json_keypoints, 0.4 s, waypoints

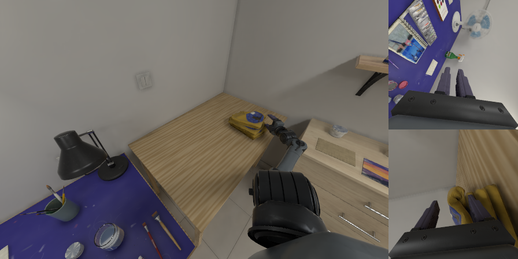R -99 -959 103, 38 -91 -15, -6 13 -99, 70. L 543 321 306, 89 20 -41, 40 9 91, 18. Base. Head -72 42. Camera 186 -79 689, 23 -71 -67, -95 -31 0
{"right": {"points": [-145.0, -849.0, 120.0, -96.4, -964.5, 146.9, -101.9, -952.6, 58.2]}, "left": {"points": [435.8, 296.6, 354.8, 550.1, 322.7, 323.1, 535.1, 319.3, 288.7]}, "base": [0.0, 0.0, 0.000], "head": [-1.255, 0.734]}

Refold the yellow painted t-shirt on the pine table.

{"right": {"points": [-121.3, -865.2, 118.1, -72.9, -980.7, 145.4, -77.7, -968.7, 56.3]}, "left": {"points": [436.3, 296.5, 355.0, 550.6, 322.6, 323.5, 535.7, 319.2, 289.0]}, "head": [-1.253, 0.734]}
